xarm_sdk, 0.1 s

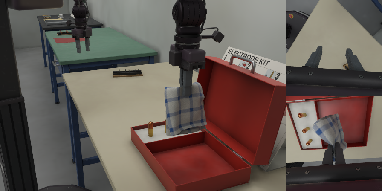R 239 -652 1046, -1 1 -100, -23 -97 -1, 4. L 382 337 970, 0 0 -100, 94 35 0, 55. Base. Camera -304 -1238 1333, 53 77 -35, 82 -57 -1
right.set_servo_cartesian([239.4, -652.3, 1045.9, -179.7, 0.4, -13.5])
right.set_gripper_position(32)
left.set_servo_cartesian([382.2, 336.9, 969.8, -179.9, 0.1, 110.6])
left.set_gripper_position(425)
base.move(0.0, 0.0, 0.0)

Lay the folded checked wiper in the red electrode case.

right.set_servo_cartesian([233.3, -697.3, 1029.8, -180.0, 0.2, -13.6])
right.set_gripper_position(47)
left.set_servo_cartesian([382.2, 336.9, 969.8, -179.9, 0.2, 110.6])
base.move(0.0, 0.1, 0.0)
